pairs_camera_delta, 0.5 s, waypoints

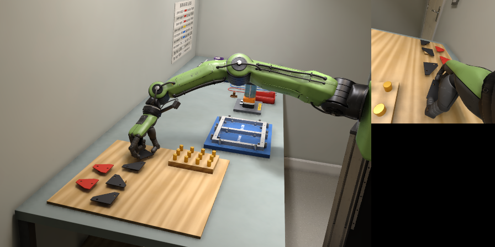R -132 109 1280, 10 98 19, -70 21 -69, 32, tips 15 14 110, 15 79 111, 6 44 69, -10 40 61. Base. Camera 592, 7 -93 -36

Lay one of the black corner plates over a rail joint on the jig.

position x=+1 y=-16 z=-6 rotation rx=-0.2 ry=-0.2 rz=-0.8 grip=-15 thumb thumb_x=+0 thumb_y=+4 thumb_z=-1 index index_x=+0 index_y=-3 index_z=-1 middle middle_x=+0 middle_y=+0 middle_z=-4 ring ring_x=+0 ring_y=+1 ring_z=-3 | base forward=+0 left=+0 turn_left=+0.0
